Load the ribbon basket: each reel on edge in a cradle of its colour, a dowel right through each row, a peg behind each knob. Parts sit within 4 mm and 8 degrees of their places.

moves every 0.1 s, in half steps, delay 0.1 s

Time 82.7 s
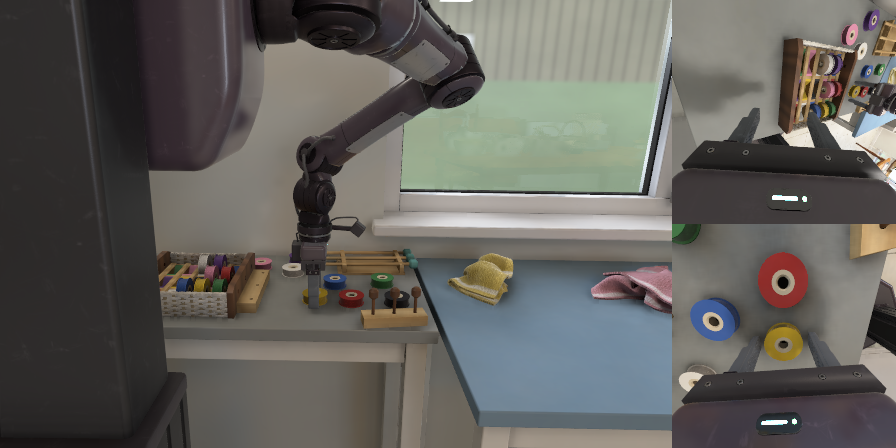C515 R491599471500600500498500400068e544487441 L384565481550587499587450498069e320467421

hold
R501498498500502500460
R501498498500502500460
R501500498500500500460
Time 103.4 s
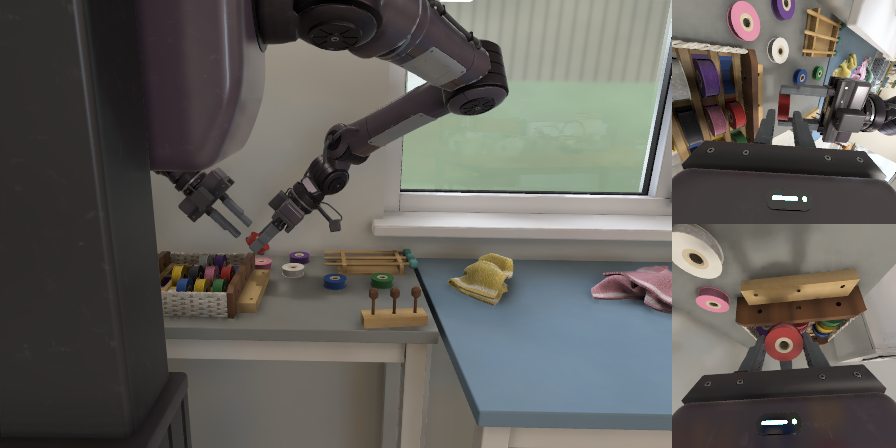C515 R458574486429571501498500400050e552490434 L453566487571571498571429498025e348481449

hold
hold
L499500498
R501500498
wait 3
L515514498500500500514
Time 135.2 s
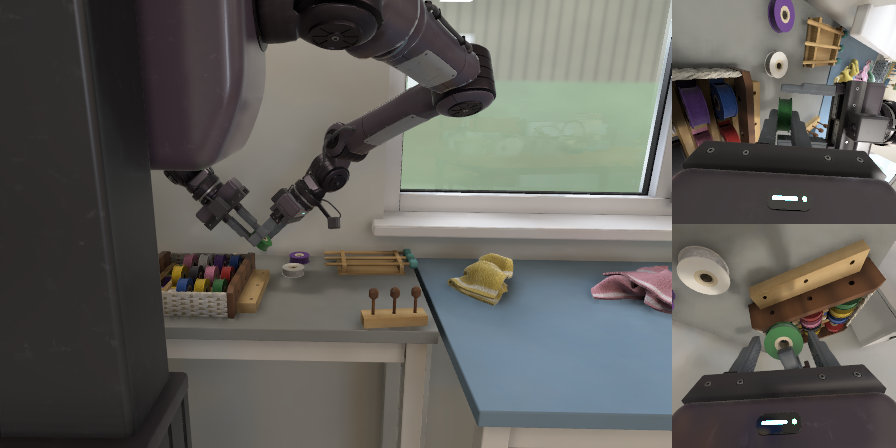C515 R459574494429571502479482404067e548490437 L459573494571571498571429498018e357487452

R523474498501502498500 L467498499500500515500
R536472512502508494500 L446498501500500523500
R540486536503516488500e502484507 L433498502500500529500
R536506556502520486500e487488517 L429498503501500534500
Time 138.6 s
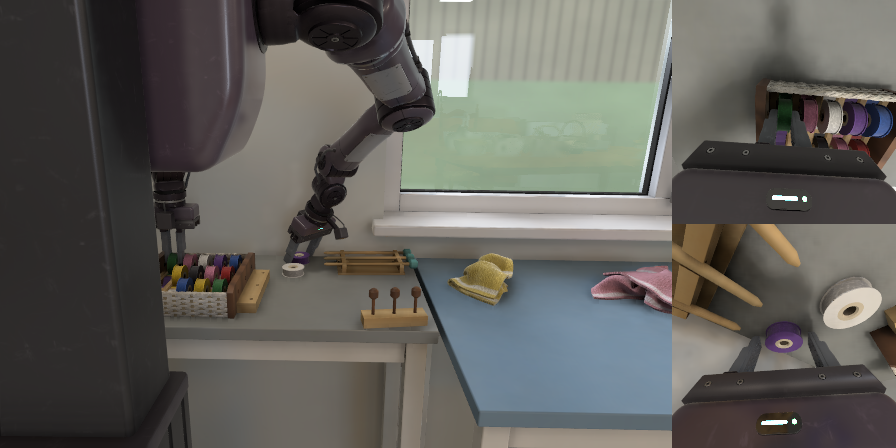C515 R478597530465588531434500425067e528497448 L411589498500600500600500497018e366474457

R499498498
hold
R499498498500500500460 L499498496500500500510
R501498496500500500460 L499498496500500500507
R501498496500500500460
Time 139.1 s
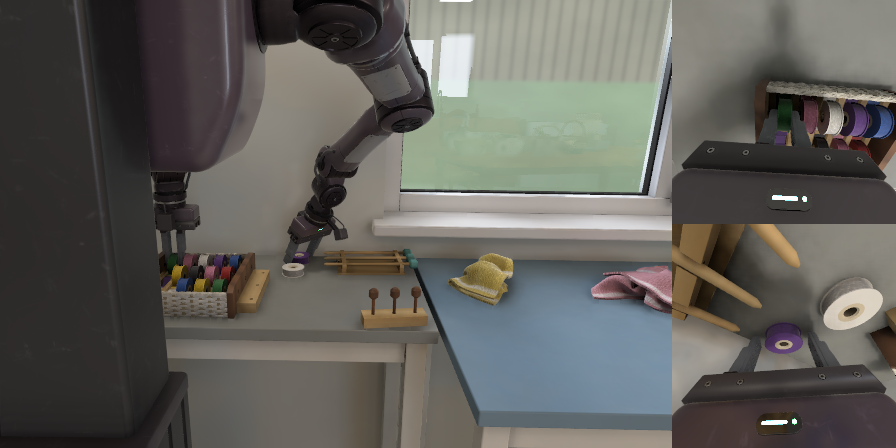C515 R478598530465588531434500425067e527498448 L411589498500600500600500497018e366475457

hold
hold
R499498498500500500460
R499498498500500500490
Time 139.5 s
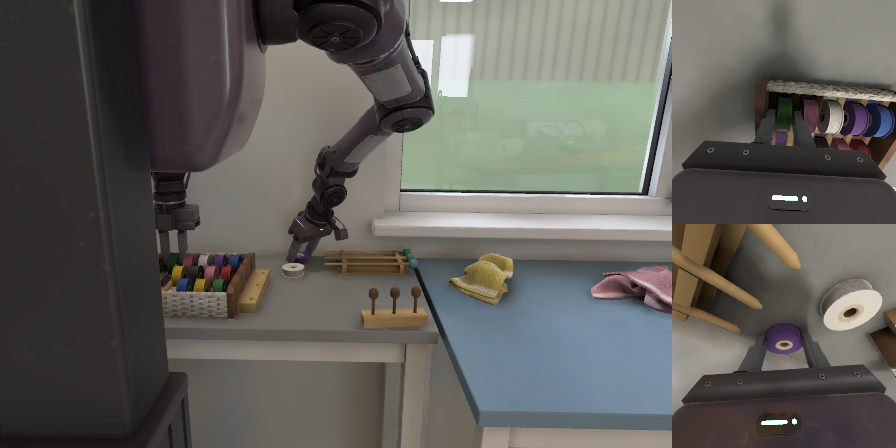C515 R478598530465588531434500425050e527498448 L411589497500600500600500497025e366475457

R499498498500500500490
R499494496500500500490 L500494500
R492474492501498504500 L502470501501500498500
R485454487503498513500e526482495 L506446500500500494500
R470450479502496523500 L520446503499500481500
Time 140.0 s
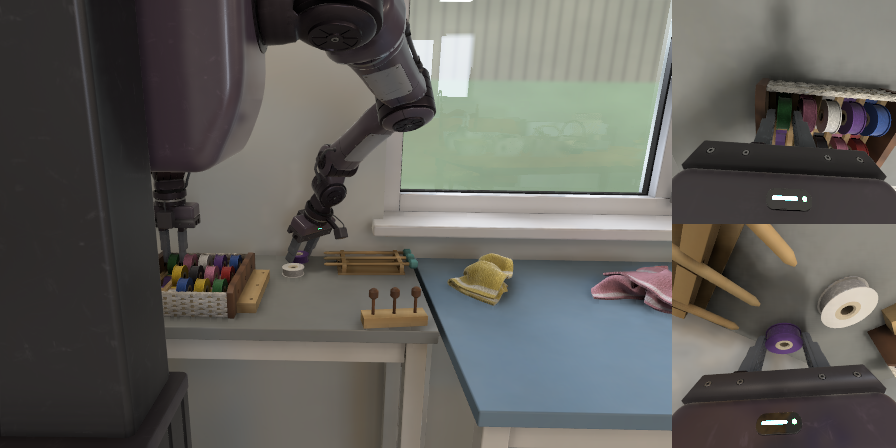C515 R477596530463588531434499425050e529497447 L411587498500600500600500497025e365473457

R459456470504492530500 L534458512500500469500
R451464466505492535500 L541468518500500465500
R447466466502494536500 L545472517500500463500
R447468466502492536500 L545476517500500463500
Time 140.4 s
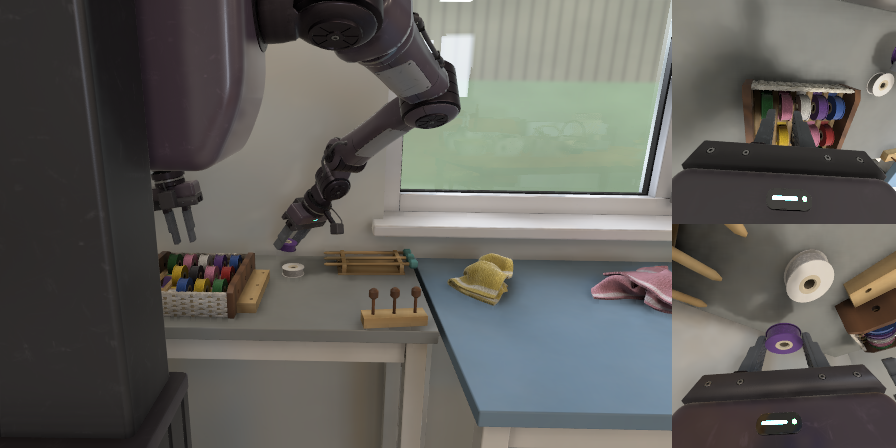C515 R469586525444577531439488422050e538496442 L418577500520598500598480498025e358470455

R448470465505492535500 L545478517498500462500
R448470463505494535500 L547476519500500463500
R450470463504494537500 L547476519500500463500
R450470463504492537500 L547476519500500463500
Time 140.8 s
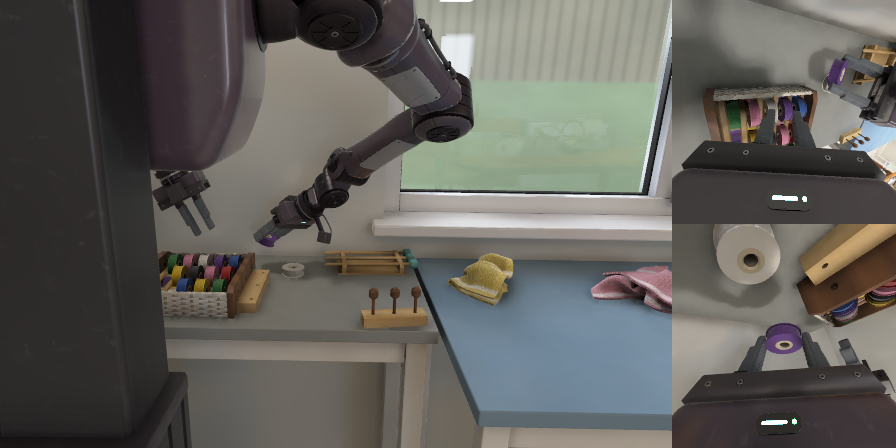C515 R457579517425559530448475418050e542501437 L429572505547588499588453498025e353475452

R452472464503492534500 L545476517500500465500
R462476473503494526500 L534480512499500473500
R476484481501496517500 L523488508499500481500
R489492489502498509500 L512494503
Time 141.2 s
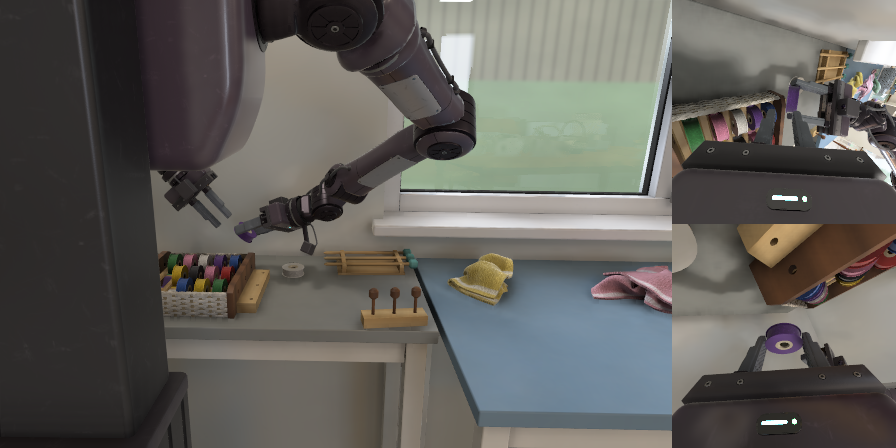C515 R447574511411538527460466415050e542507433 L438567509568574498574432498025e352481451

hold
hold
hold
L516512496501500498514
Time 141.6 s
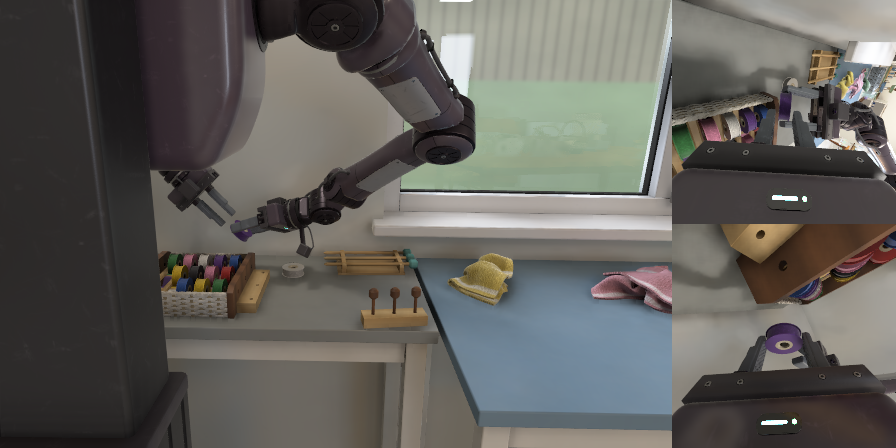C515 R446573510410534526462465414050e542508432 L440567509571571498571429498025e353482451

L530526496
L530528496502500501500
L521520498
L509510496
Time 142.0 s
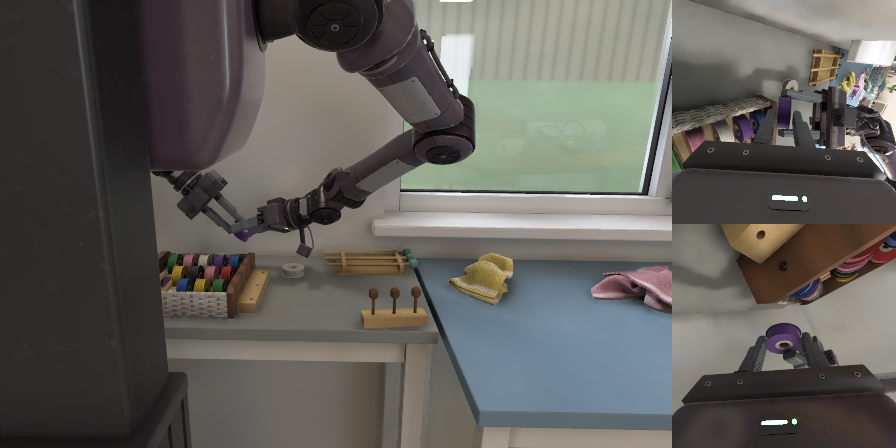C515 R446573510410534526462465414050e542508432 L445572509571570498570429498025e357485452

hold
hold
hold
hold
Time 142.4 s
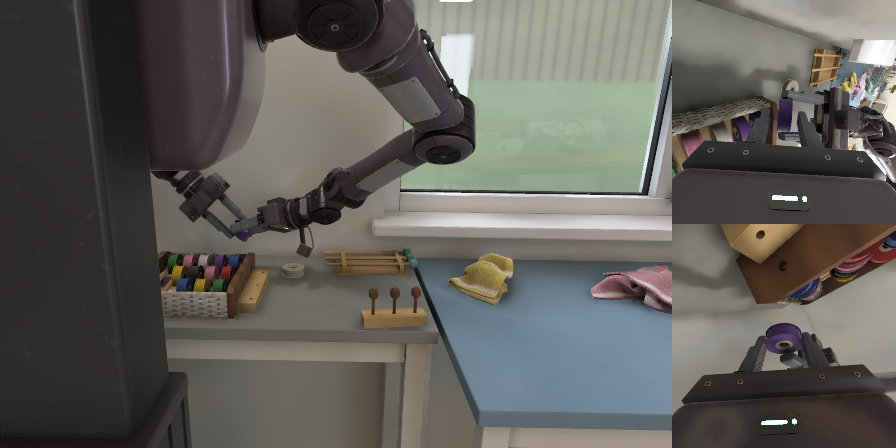C515 R446573510410534526462465414050e542508432 L446573509571571498570429498039e358486453

L501498498500500500462
hold
hold
hold
hold
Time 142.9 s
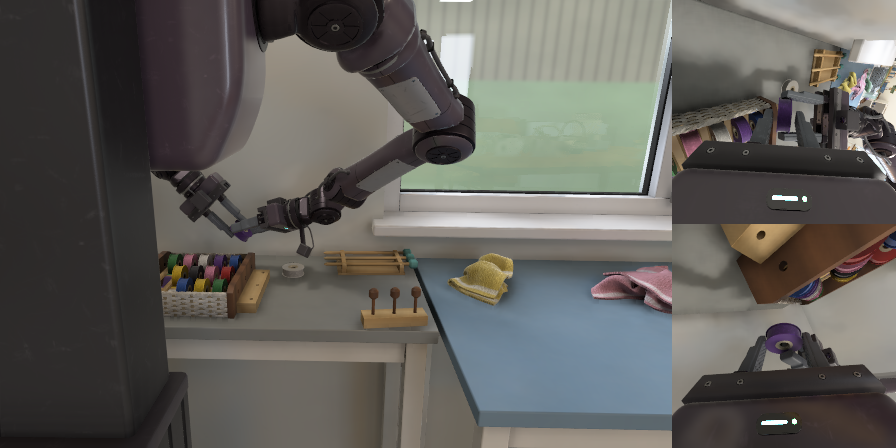C515 R446573510410534526462465414050e542508432 L446572509571571498571429498025e358486453

hold
hold
hold
R499498498500500500518
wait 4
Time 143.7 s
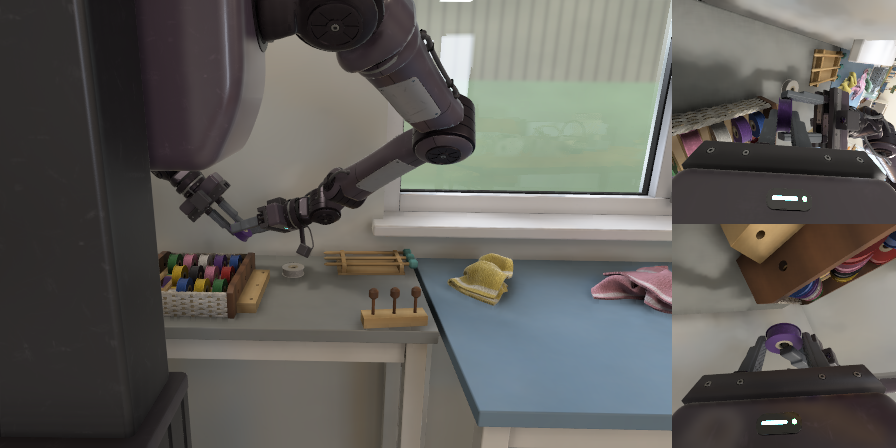C515 R446573510410534526462465414052e542508432 L446572509571571498571429498018e358486453

R501498498
R509490496501500498500
R524476496500498494500
R535474495500494485500e521458512 L494498492501500504500
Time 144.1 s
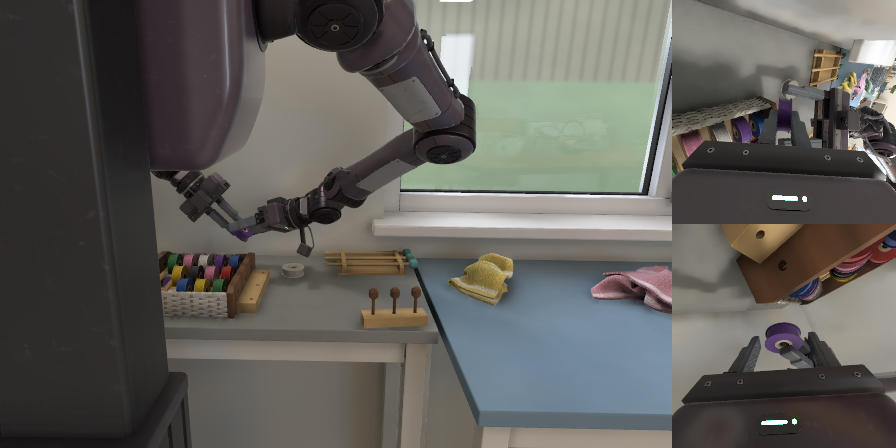C515 R446572509410534526462465414068e542508432 L446573509571571498570429498018e358486453

R533484495503488476500 L484500483499500510500
R528498495503486468500 L474500476500500516500e493472502
R528508495501484465500 L467500470501500519500e489468503
R528516497501484467500 L465498469500500521500e488474499
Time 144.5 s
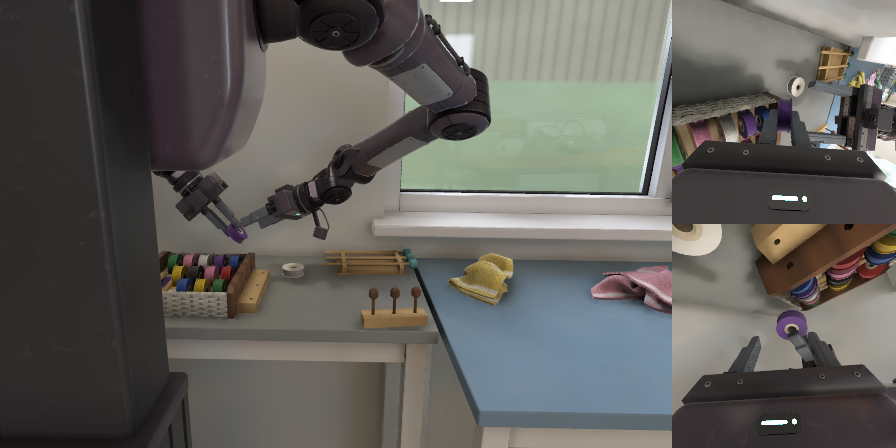C515 R454569509415549520463472411068e547498434 L443573506565576498576435498018e356483453

R528518497501486467500 L465500467500500523500
R528520495501486465500 L465498469500500523500
R528522495501484465500 L464498467500500523500
R528522497501484467500 L464498467500500523500
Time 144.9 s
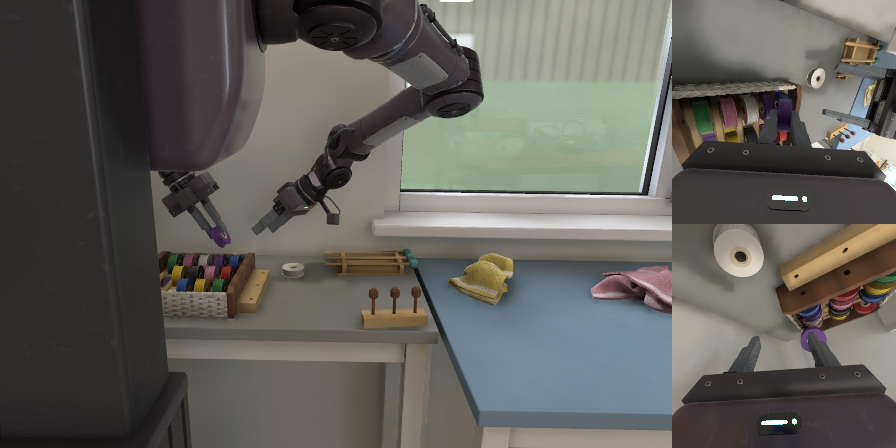C515 R460573508429569511468482407068e544490440 L435573500552585499585448498018e352477452

R525522499501486467500 L463500469500500523500
R525522499503486466500 L465500467500500523500
R526522497503486466500 L465498467500500523500
R526522497501486467500 L464498467500500523500
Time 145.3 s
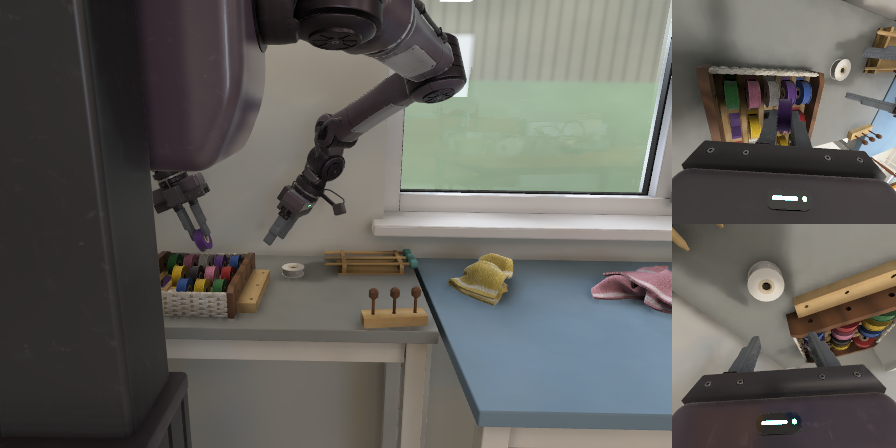C515 R466579508448585505475490404068e538485446 L427573493536593499593464498018e350472451

R524522496501484467500 L465498469500500523500
R523522498501484467500 L465500469500500523500
R523524498501486465500 L464500467499500525500
R521526498503486466500 L464502467499500525500
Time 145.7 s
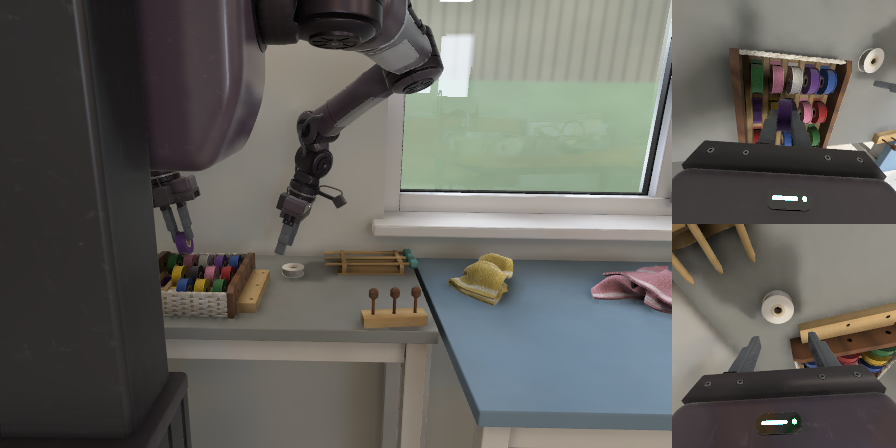C515 R472584508471596501485496401068e529481452 L419573487520598500598480498018e350468451

R519526499503486468500 L465504469502500523500
R515520498502488471500 L472508473501500519500e516490509
R507514496502490480500 L484512483501500513500
R505508497501494488500 L494510492
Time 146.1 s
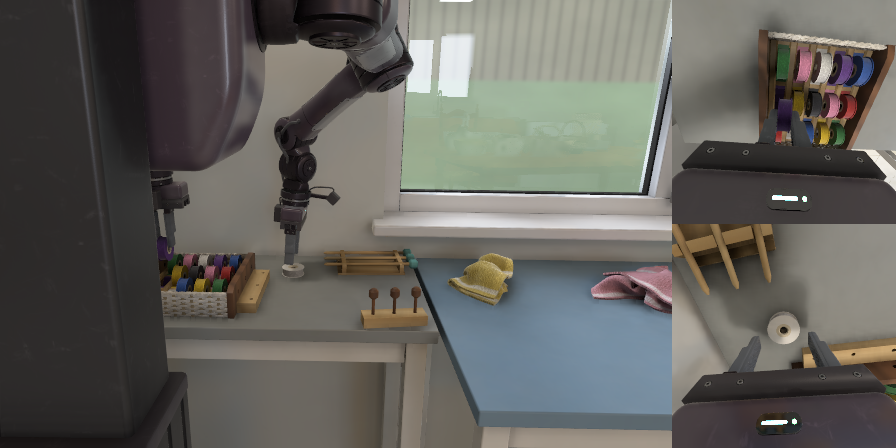C515 R476590508495600500495500400068e517481456 L411574481503600500600497498018e353466452

R503504497 L499504496499500502500
hold
L501498498
hold
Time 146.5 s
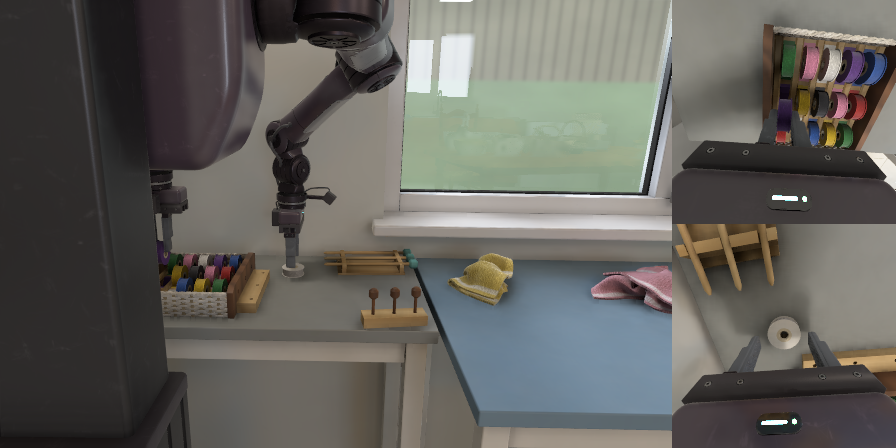C515 R476591508500600500498500400068e514482457 L411576480500600500600500498018e354466453

R501502498 L501512498
R501512498 L501534498
R501522496 L501550498
R501528496 L501554498
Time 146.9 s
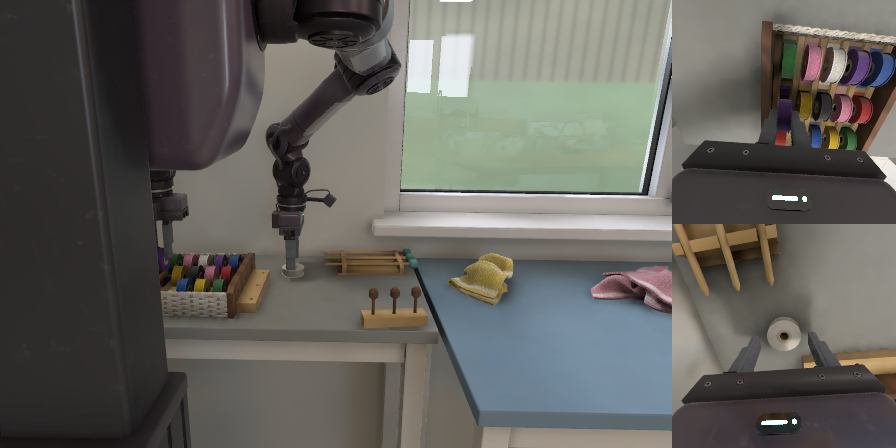C515 R476593508500600500498500400068e513483457 L411581480500600500600500498018e355468453

R501526498 L499544498
R501518498500500500500 L501526498
R499508496 L501510498
L501502496
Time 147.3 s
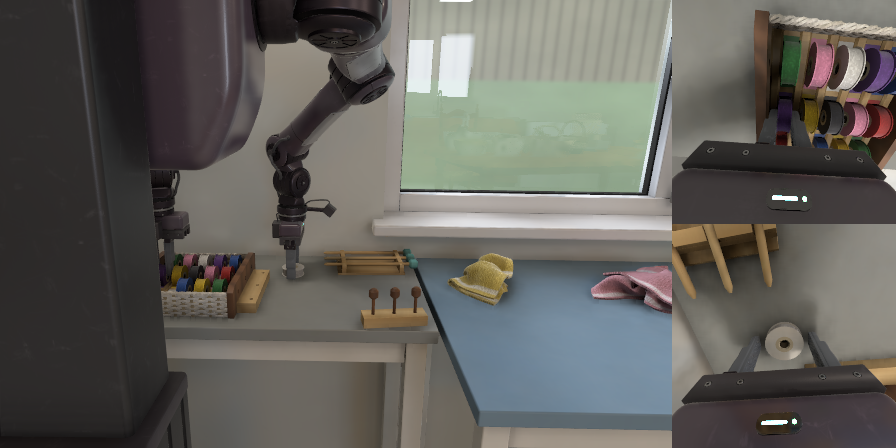C515 R476599508500600500498500400068e511486456 L411589480500600500600500498018e357474454

hold
hold
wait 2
R503498497
hold
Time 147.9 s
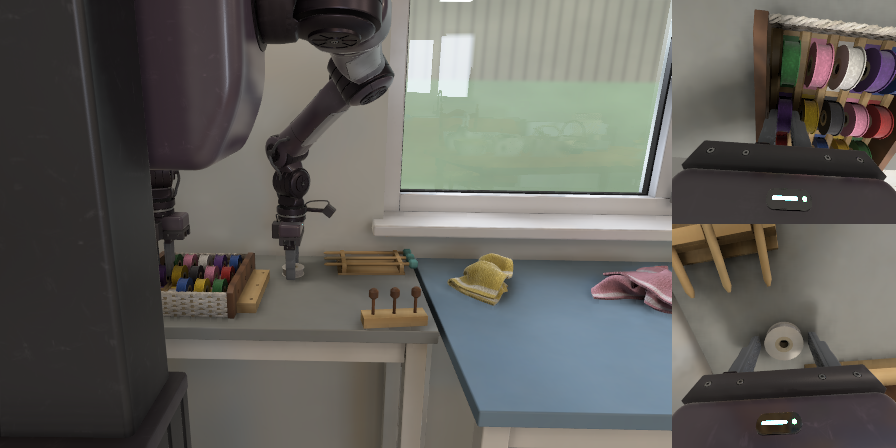C515 R476599508500600500497500400068e511487456 L411589480500600500600500498018e357474454

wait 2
R501498498500500500460 L501500498500500500510
R501498498500500500460 L501500498500500500507
R501498496500500500460
hold
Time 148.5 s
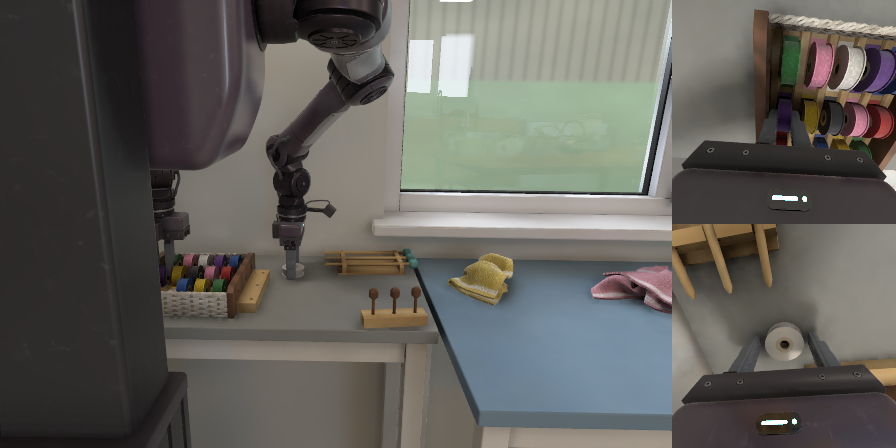C515 R476599509500600500498500400068e510487456 L411589480500600500600500498018e357474454

R501498498500500500460
R501498498500500500490 L501498498
R500488494501500502490e503488503 L502482499
R496468491500500508490 L504452499501500498500
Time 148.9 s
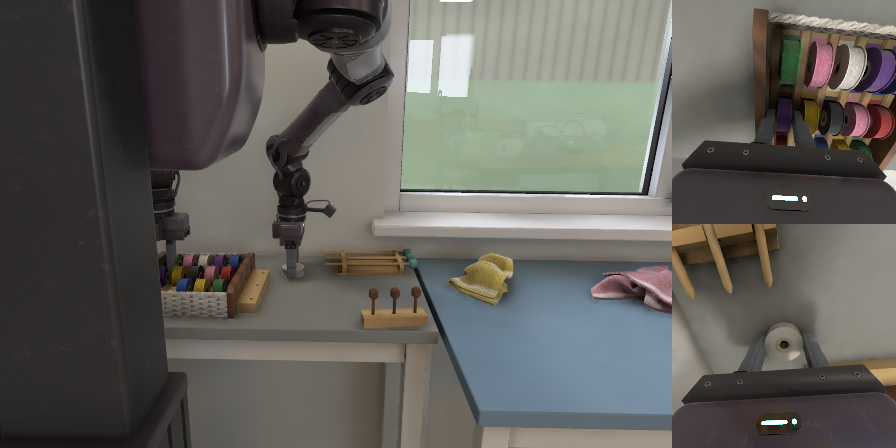C515 R477599509500600500498500400050e510487456 L411589480500600500600500498025e357474454

R491456489500500516500 L520440503499500487500
R482458483501500527500 L542448512499500475500
R475464477501500534500 L561462519499500466500e480498488
R473466478500500537500 L569470521500500463500e486504492
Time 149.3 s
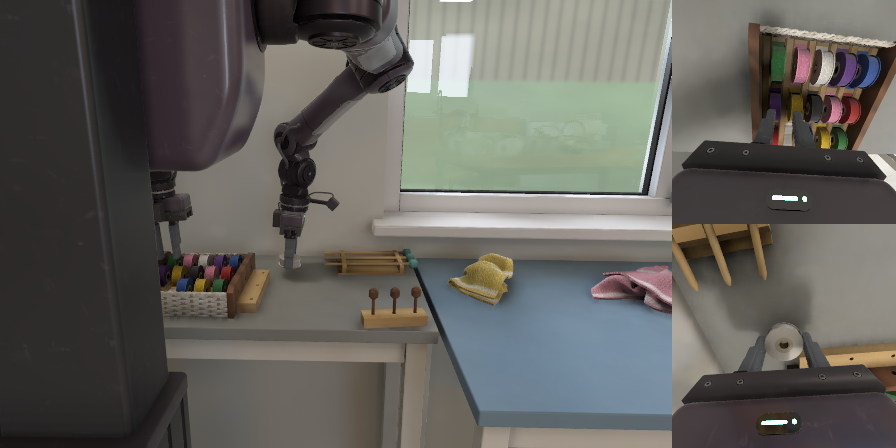C515 R474591506488599500497500400050e521481455 L415579481510599500599490498025e353470452

R474468476500500537500 L571476522500500463500
R474468474500500535500 L570478524500500463500
R472466473500500535500 L571478522500500463500
R470468473500500535500 L571478522500500463500
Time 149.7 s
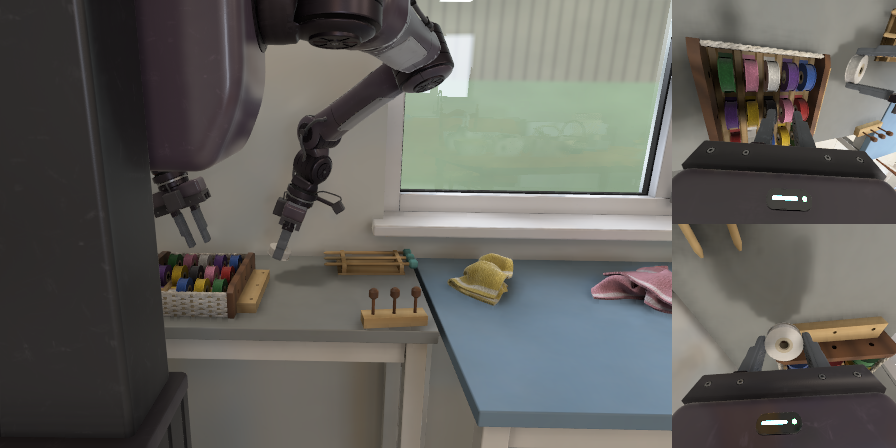C515 R468584502461592501497500400050e535481449 L431573487537593499593463498025e350473451

R470470473500500535500 L569476521500500463500
R471470471500500537500 L569476521500500463500
R475472477500500531500 L559480519499500466500
R484478483500500521500 L542484512500500477500
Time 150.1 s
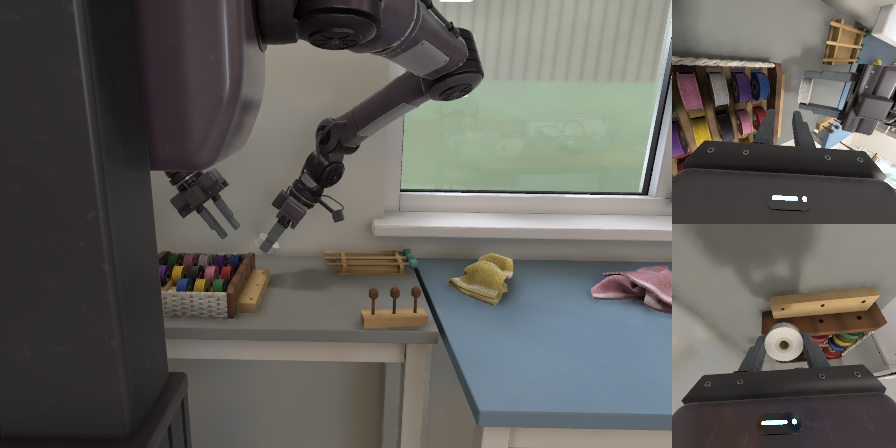C515 R461577496438578502497500400050e545485441 L447568492562579499579438498025e350480450

R491486489501500513500 L523490506500500485500
hold
L501498498
R499498498500500500500
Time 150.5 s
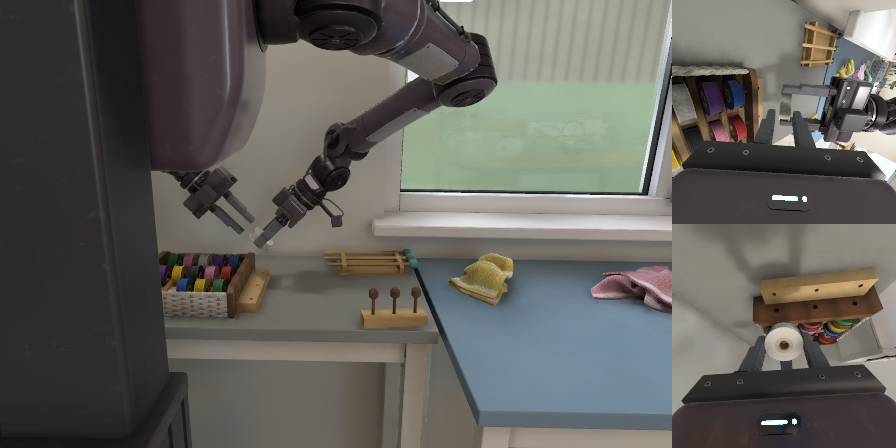C515 R459574494430571502497500400050e548487438 L453567494571571498570429498025e351483450

hold
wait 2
R498500499
hold
hold
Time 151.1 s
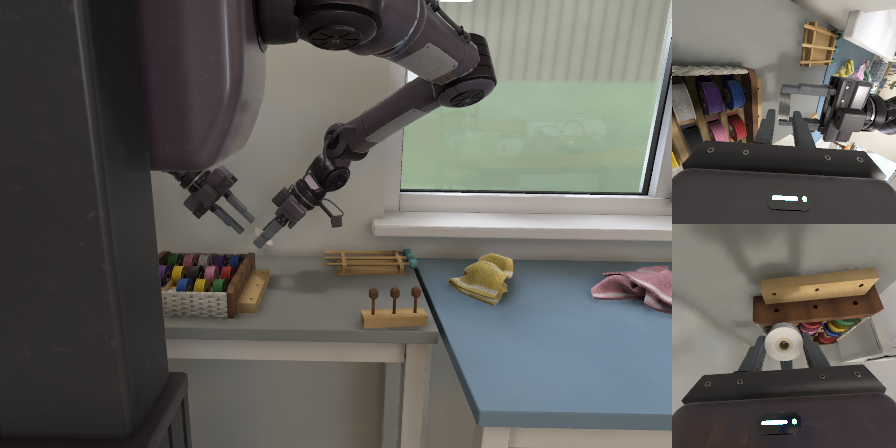C515 R459574494429571502497500400050e548487438 L453566494571571498571429498025e351483450

hold
L515514498500500500514
L530530498
L530530496
L521520498
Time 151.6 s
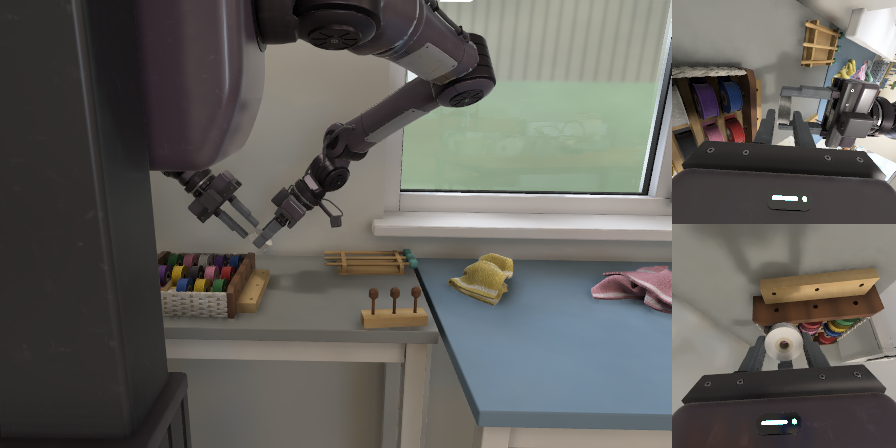C515 R459574494430571502497500400050e548487438 L457570494571571498571429498031e355485452

L511510499
hold
hold
hold
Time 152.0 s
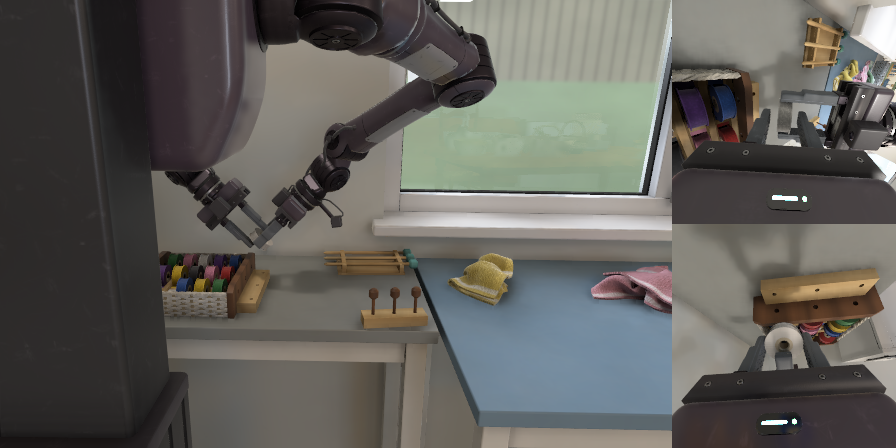C515 R459574494430571502497500400050e548487438 L460573494571571498571429498039e358488452

hold
hold
L499498498500500500462
hold
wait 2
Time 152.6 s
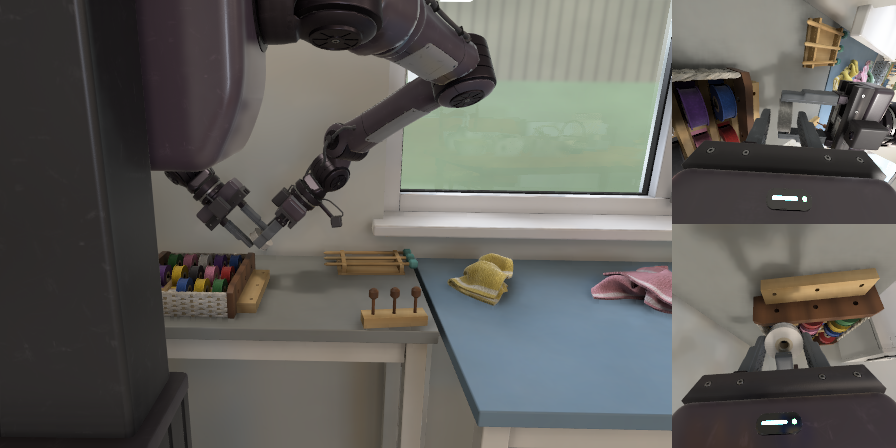C515 R459574494430571502497500400050e548487438 L460573494571571498571429499037e358488452

hold
hold
hold
hold
R499498498500500500517
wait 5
